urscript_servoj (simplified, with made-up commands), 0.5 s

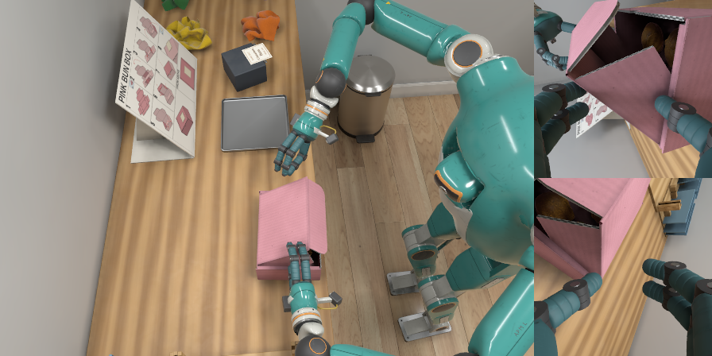R joints 75 76 -55 125 62 -39 35, 529 -103 163, 58 60 -56, 42 37 83, 37, tips 0 -28 145, 12 26 147, -12 26 146. L joints 57 48 -25 75 127 -73 -83, 553 118 120, -1 -96 -27, 15 27 -95, 62, tips 0 39 144, 12 -40 146, -12 -40 146. Torso joints 449. Base. Camera 622 530 1115, -4 -54 -84, -99 15 -5
right: servoj([1.3053, 1.3285, -0.9618, 2.1731, 1.0844, -0.6734, 0.6163])
right: rq_move(180)
right: set_thumb([0.000, -0.028, 0.145])
right: set_index([0.012, 0.026, 0.147])
right: set_middle([-0.012, 0.026, 0.146])
left: servoj([1.0009, 0.8414, -0.4379, 1.3047, 2.2143, -1.2777, -1.4571])
left: rq_move(130)
left: set_thumb([0.000, 0.039, 0.144])
left: set_index([0.012, -0.040, 0.146])
left: set_middle([-0.012, -0.040, 0.146])
set_torso([0.449])
set_base([0.000, 0.000, 0.0000])

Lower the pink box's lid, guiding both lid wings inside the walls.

right: servoj([1.6241, 1.0319, -0.9777, 2.2043, 1.0626, -1.5317, 1.3441])
right: rq_move(170)
right: set_thumb([0.000, -0.030, 0.145])
right: set_index([0.012, 0.028, 0.147])
right: set_middle([-0.012, 0.029, 0.146])
left: servoj([0.9980, 0.8344, -0.4449, 1.2909, 2.2029, -1.2795, -1.4685])
left: rq_move(63)
left: set_thumb([0.000, 0.072, 0.141])
left: set_index([0.012, -0.041, 0.147])
left: set_middle([-0.012, -0.041, 0.146])
set_torso([0.447])
set_base([0.000, 0.000, 0.0001])
